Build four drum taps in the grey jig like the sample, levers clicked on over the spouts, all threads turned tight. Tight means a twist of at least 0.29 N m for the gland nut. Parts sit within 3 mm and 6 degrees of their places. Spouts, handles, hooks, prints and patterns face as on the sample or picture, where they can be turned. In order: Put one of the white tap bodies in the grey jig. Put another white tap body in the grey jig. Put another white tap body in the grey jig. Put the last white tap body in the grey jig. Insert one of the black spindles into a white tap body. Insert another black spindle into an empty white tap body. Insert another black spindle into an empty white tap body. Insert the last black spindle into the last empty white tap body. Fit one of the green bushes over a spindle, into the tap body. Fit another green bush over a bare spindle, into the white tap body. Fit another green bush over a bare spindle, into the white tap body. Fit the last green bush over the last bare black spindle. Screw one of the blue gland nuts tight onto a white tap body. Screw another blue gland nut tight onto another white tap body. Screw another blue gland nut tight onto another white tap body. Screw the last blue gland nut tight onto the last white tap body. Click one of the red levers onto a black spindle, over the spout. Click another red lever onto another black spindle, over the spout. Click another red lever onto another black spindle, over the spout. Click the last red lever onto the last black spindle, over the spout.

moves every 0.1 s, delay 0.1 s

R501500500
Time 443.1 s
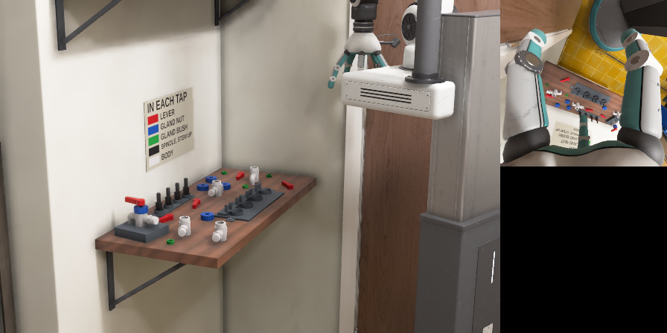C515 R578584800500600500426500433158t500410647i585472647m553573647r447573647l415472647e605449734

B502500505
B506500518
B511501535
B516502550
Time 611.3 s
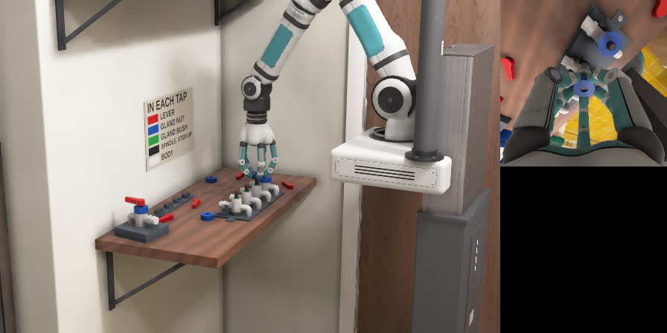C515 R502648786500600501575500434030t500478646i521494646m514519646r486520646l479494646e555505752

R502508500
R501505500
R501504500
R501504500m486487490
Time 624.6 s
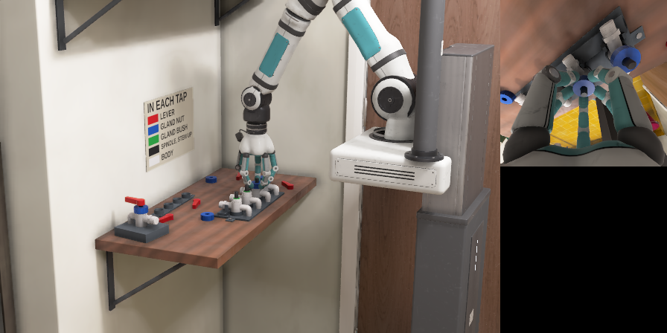C515 R502654786500600501593500462034t500476646i524492647m515520646r485521647l477492646e551508755

R501499500500463500500t500494500i505498500m503504500r497504500l495498500
R501499500500453500500i506497500m503505500r497504500l493498500
R501499500500448500500m502503501l495499501
R501499500500447500500i502499500
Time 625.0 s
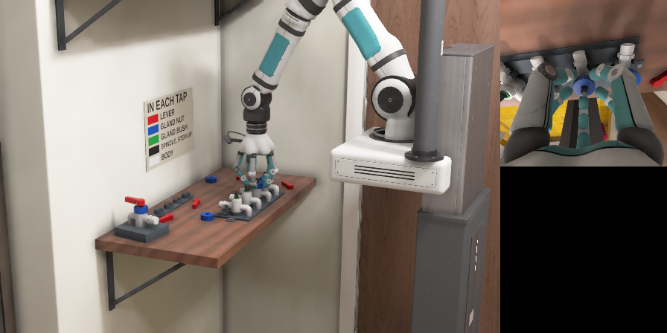C515 R502654786500600501598500520043t500470646i528491646m517524646r483524646l472491646e551507755

R501499500500447500500
R501499500499447500500
R501499500499446500500
R501499501500446500500
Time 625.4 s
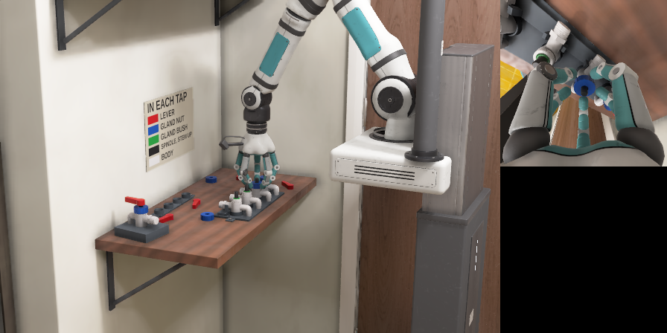C515 R502654785500600500555500584045t500470646i529490646m518524647r482525646l471490647e551507755

R501499501500447500500
R501499500500447500500
R501500500500447500500
R501500500500447500500
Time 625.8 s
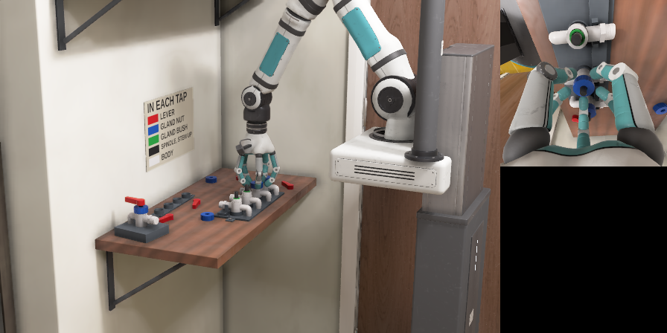C515 R502654786500600500478500598045t500470646i529490646m518524647r482525646l471490647e551507755

R501499500500447500500
R501499500500447500500
R501499500500447499500
R501499500500447499500
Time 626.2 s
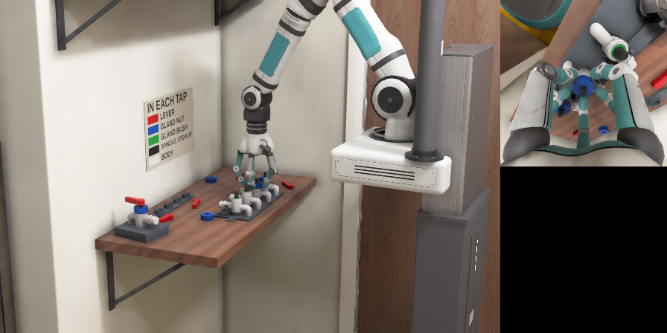C515 R502654786500600500415500553045t500470646i529490646m518524647r482525646l471490647e551507755

R501499500500447500500
R501499501500447500500
R501499501500447500500
R501500500500446500500
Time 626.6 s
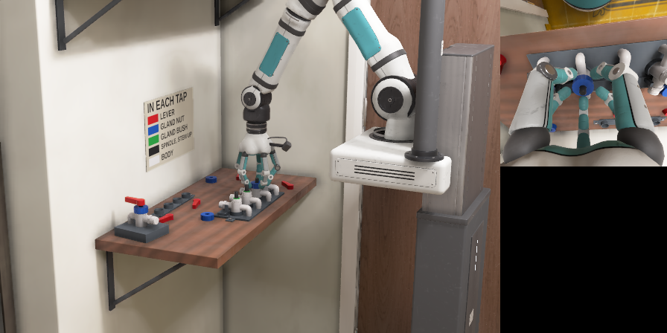C515 R502654786500600501403500477045t500470646i529490646m518524647r482525646l471490647e551507755

R502500500500446500500
R502499500500447500500
R501499500500447500500
R501499500500447500500
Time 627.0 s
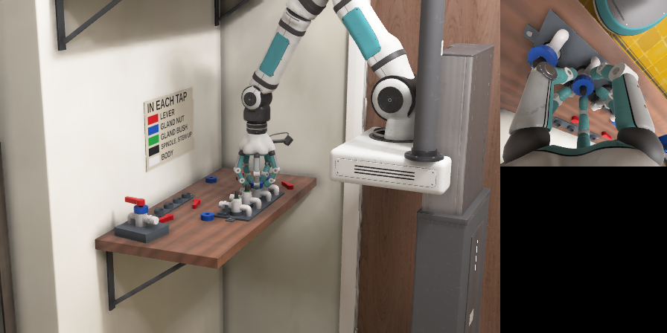C515 R502654786500600500448500414045t500470646i529490646m518524647r482525646l471490647e551507755

R501499500500447500500
R501499500500447500500
R501499500500447500500
R501499500500448500500
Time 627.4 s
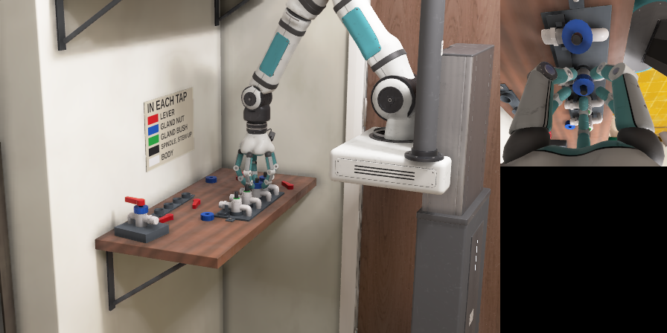C515 R502654786500600500525500403045t500470646i529490646m518524647r482525646l471490647e551507755

R501499500500451500500
R501499500500466500500
R501500500500485500500
hold
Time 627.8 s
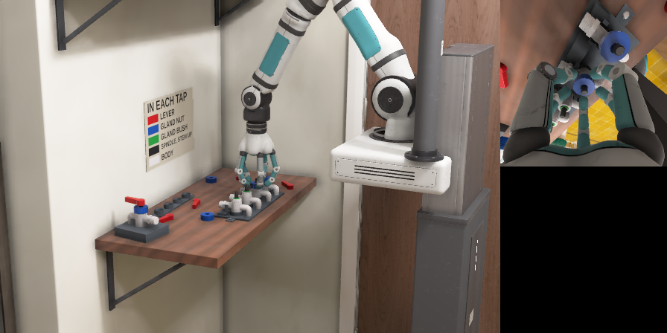C515 R502654786500600500575500433045t500470646i529490646m518524647r482525646l471490647e551507755

R501499501
Rl501500500
R501500500500500500500t500504500i497501500m497496500r502497500l504501500
R501501500500499500500i496502500r503496500l505502500
Rt500504500i496502500m497496500l505502500
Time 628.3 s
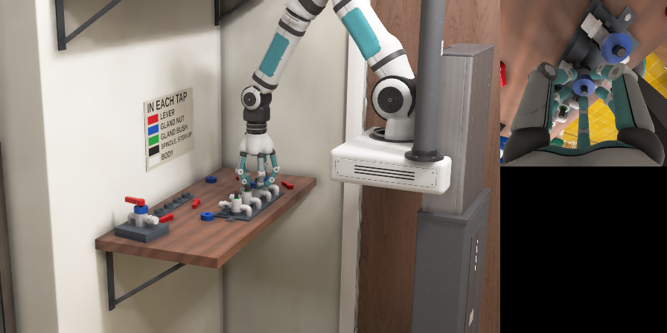C515 R502654786500600500575500434042t500471646i528490646m517523647r483524646l472491647e551508755

R501499500500501500500t500504500i496502500m497496500r503496500l505502500
R502499500500503500500t500504500i496501500m497496500r503496500l505502500
R501499500500506500500t500504500i496501500m497495500r503496500l505502500
R501500500500517500500t500499500i499500500m500499499r503496500l501500499
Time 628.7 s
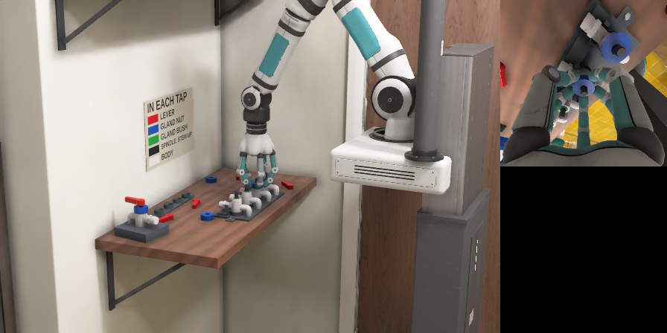C515 R502654786500600500574500432033t500475647i524492647m514520647r486520647l477493647e551508755

R501500500500532501500t500503498i496501498m497495497r502497498l505501497
R501500500500544501500t500506497i492503496m494493495r504494496l508502496
R501500501500550500500i493503496r503495496
R501501501500552500500t500505498m494494497r503495497
